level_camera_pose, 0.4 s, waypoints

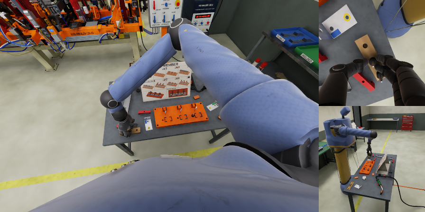R -214 794 289, 0 100 0, -37 0 -93, 17, tips 0 -20 176, 15 20 178, -15 19 178. Base. Head -8 58. Camera 837, 0 85 53, 100 0 0
R446699322500600500463500407017t500500500i500500500m500500500 B500500500 E500500

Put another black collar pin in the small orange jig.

R446698322500600500463500407000t500503500i500496500m500496500
